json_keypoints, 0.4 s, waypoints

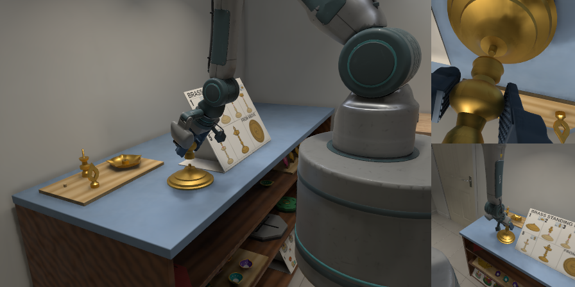R 569 35 108, 62 5 -78, -8 100 0, 46. Base. Camera -176 711 439, 64 -71 -30, -75 -66 -3
{"arm": {"points": [494.1, 28.9, 201.6, 571.3, 1.7, 107.8, 566.2, 67.5, 107.8]}, "base": [0.0, 0.0, 0.000]}

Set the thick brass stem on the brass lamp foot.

{"arm": {"points": [492.0, 27.0, 192.8, 568.1, 3.4, 98.7, 564.1, 59.6, 98.2]}, "base": [0.0, 0.1, 0.000]}
